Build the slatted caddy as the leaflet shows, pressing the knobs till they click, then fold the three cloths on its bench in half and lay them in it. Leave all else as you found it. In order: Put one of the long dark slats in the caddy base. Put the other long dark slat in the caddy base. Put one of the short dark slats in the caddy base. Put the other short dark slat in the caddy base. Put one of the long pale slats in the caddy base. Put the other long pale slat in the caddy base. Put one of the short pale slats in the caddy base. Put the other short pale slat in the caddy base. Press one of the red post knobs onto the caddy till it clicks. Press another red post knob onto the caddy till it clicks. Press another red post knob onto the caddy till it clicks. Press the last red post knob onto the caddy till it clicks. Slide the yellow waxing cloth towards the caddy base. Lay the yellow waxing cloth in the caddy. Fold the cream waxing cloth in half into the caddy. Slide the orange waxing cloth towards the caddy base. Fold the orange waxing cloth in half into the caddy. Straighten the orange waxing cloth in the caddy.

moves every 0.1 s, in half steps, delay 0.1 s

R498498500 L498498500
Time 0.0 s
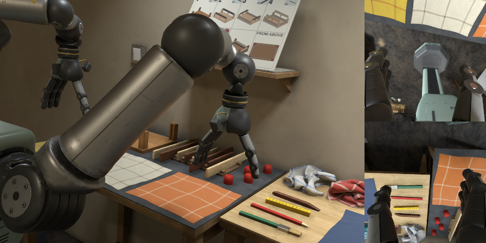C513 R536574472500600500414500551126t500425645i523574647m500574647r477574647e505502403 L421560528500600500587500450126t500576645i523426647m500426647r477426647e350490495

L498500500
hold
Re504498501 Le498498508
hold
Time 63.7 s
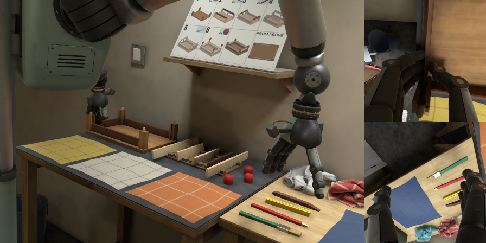C513 R573574457500600500453500588126t500425645i523574647m500574647r477574647e536457409 L418603659501597522579513440003t500513645i523491646m500492646r477492646e360493617

hold
Lt500501500i500499500m500499500r500499500
Li500499500m500499500r500499500
Lt500505500i500495500m500495500r500495500
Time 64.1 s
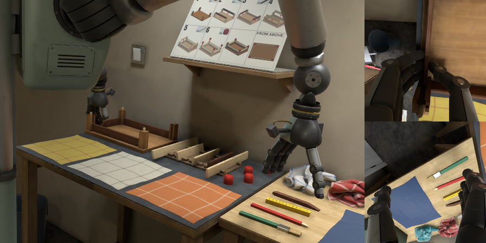C513 R573574457500600500453500588126t500425645i523574647m500574647r477574647e536457409 L418603659501597522579513441007t500515645i523489647m500490647r477491646e360493617

Lt500505499i500495500m500494500r500494500
Lr500494500
Lt500501500
hold
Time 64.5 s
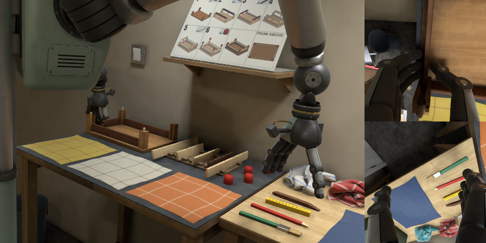C513 R573574457500600500453500588126t500425645i523574647m500574647r477574647e536457409 L418603659501597522579513441017t500519645i523485647m500484647r477484646e360493617

Li500499500
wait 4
L500480500t500498500i500501500m500501500
L504458501t500495498i500503499m500503499r500502499
L513440495t500499500i500501500m500501500r500500501
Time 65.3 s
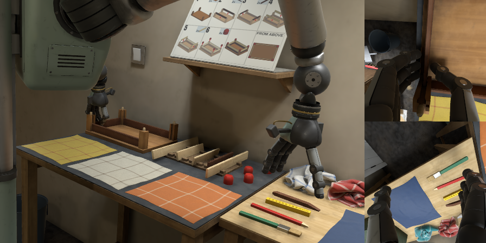C513 R573574457500600500453500588126t500425645i523574647m500574647r477574647e536457409 L419602659501597522579513440016t500518645i523484647m500484647r477484646e360493616

L524432485t500496498i500502499m500502499r500502499
L539438472t500501500i500500501m500500501r500501500
L550454462r500501500
L555472457500500498500t500501501
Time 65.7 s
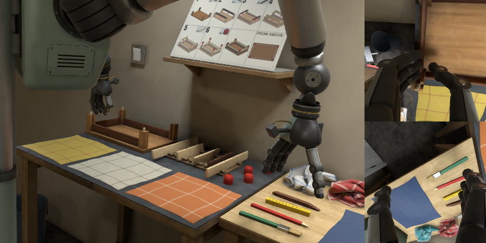C513 R573574457500600500453500588126t500425645i523574647m500574647r477574647e536457409 L424589656502597523579512441011t500515644i523486646m500486646r477485646e359492616

L553486457
L552492450498500498500i500500499m500500499
L555492447497500495500
L558494443
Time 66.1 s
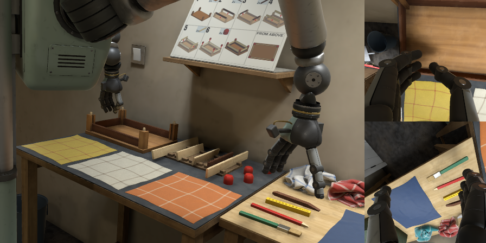C513 R573574457500600500453500588126t500425645i523574647m500574647r477574647e536457409 L438585645503597522580511441012t500516645i523486647m500486647r477485647e367491620

L558494441499500496500
L560494442
L561496440499500496500e568490524
L561496440
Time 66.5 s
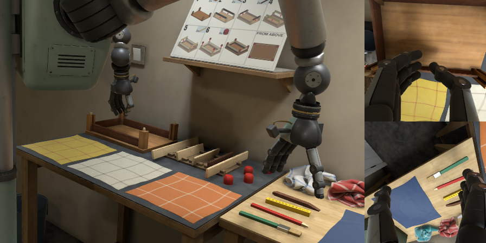C513 R573574457500600500453500588126t500425645i523574647m500574647r477574647e536457409 L451584633506597521580508441013t500516645i523485646m500486646r477485647e380490625

L560496442499500496500
L559498440499500496500
L558498443
Re501504504 L559500446498500498500e585492507
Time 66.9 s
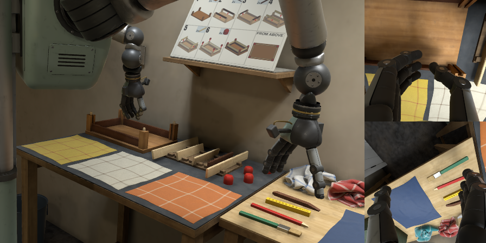C513 R573574457500600500453500588126t500425645i523574647m500574647r477574647e536457409 L464584620509597521580506441013t500516645i523485646m500486646r477485647e396489628

L561500446499500496500e584490503
L559502448
L558504445499500496500e587492495
L557506447e585486488
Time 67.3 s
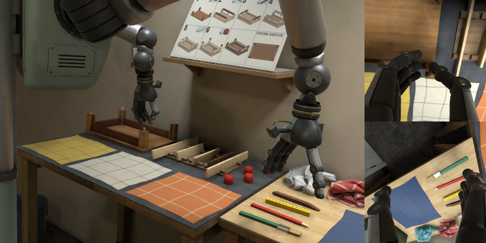C513 R574574457500600500453500588126t500425645i523574647m500574647r477574647e536457409 L478584608511597520580504441013t500516645i523485646m500486646r477485647e414487628

L559506450501500496500e590490484
L559506450
L561506450499500496500
L559510450
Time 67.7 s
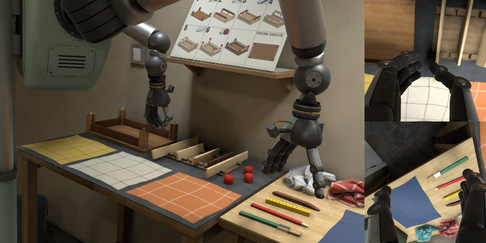C513 R574574456500600500453500588126t500425645i523574647m500574647r477574647e536457408 L492586597513597521581502441013t500516645i523485646m500486646r477485647e432486624

L560508452498500498500
L562506455
L564508455
L568510454e579498452
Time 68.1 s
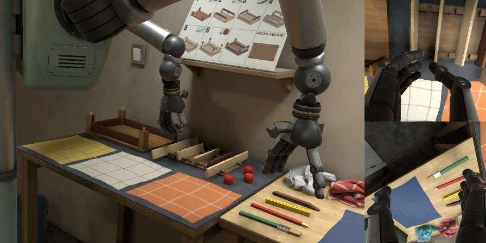C513 R574575456500600500453500588126t500425645i523574647m500574647r477574647e536457408 L506588586514597520581500441013t500516645i523485646m500486646r477485647e448489616

L570510454e578484446
L569510458e572494445
L566512462e563510447
L563516465e555516449
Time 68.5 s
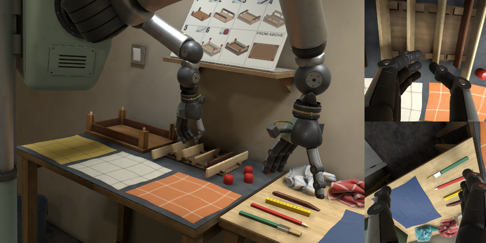C513 R574574456500600500453500588126t500425645i523574647m500574647r477574647e536457408 L520591578514597520581500441013t500516645i523485646m500486646r477485647e461487607

L563516467
L555520474
L543526483
L535524491
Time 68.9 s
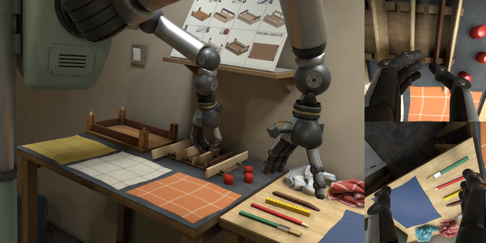C513 R574575456500600500453500588126t500425645i523574647m500574647r477574647e536457408 L533595570514597519581500441013t500516645i523485646m500486646r477485647e472490596

L523520497
L510512500
hold
L498498500
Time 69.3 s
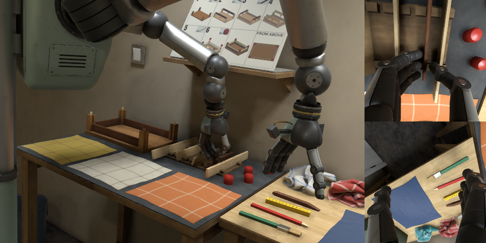C513 R574575456500600500453500588126t500425645i523574647m500574647r477574647e536457408 L540600569514597520581500441013t500516645i523485646m500486646r477485647e475494591

hold
L498498500
L496504501
L496508501500500498500
L496510501
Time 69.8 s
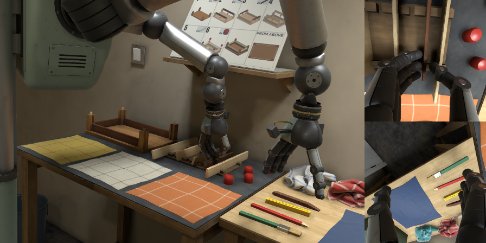C513 R574575456500600500453500588126t500425645i523574647m500574647r477574647e536457408 L540601569514597520581500441013t500516645i523485646m500486646r477485647e475495591

L496510501
L498510502
L498508502
L498508502
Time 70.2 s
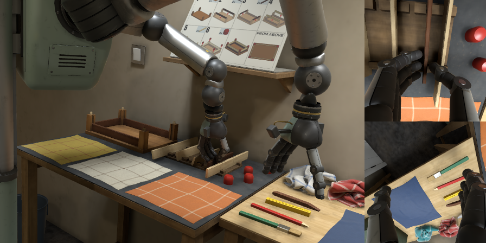C513 R574575456500600500453500588126t500425645i523574647m500574647r477574647e536457408 L540603569515597520581500441013t500516645i523485646m500486646r477485647e475496591

L498510500
L496510499
L496510499
L498506502
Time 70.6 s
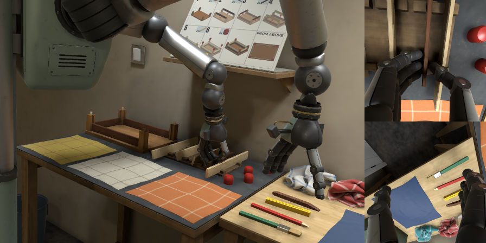C513 R574575456500600500453500588126t500425645i523574647m500574647r477574647e536457408 L539605569515597520581500441013t500516645i523485646m500486646r477485647e476498590

L498498502
hold
hold
hold
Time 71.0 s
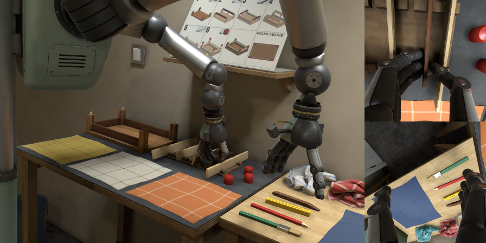C513 R574575456500600500453500588126t500425645i523574647m500574647r477574647e536457408 L539606569515597520581500441013t500516645i523485646m500486646r477486646e476498590

hold
hold
L496500499498500502500
L495500497495500503500
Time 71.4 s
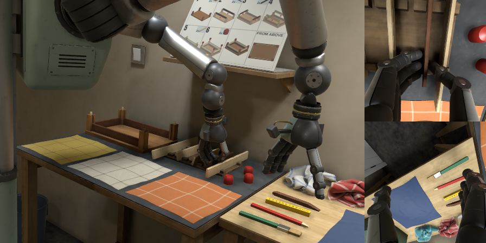C513 R574575456500600500453500588126t500425645i523574647m500574647r477574647e536457408 L540605569515597520581500441013t500516645i523485646m500486646r477486646e476498590

L495500497495500503500
L496500499495500503500
hold
L496498499498500500500
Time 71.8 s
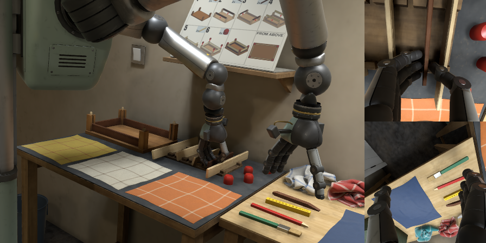C513 R574575456500600500453500588126t500425645i523574647m500574647r477574647e536457408 L539606569512598516581500441013t500516645i523485646m500486646r477486646e475498591

L496498499
hold
hold
hold
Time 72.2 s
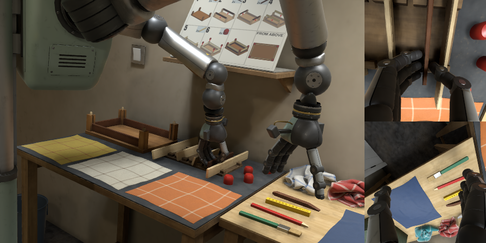C513 R574575456500600500453500588126t500425645i523574647m500574647r477574647e536457408 L539606568512598515581499441013t500516645i523485646m500486646r477485647e475498591

L497500503
L495500505
hold
hold
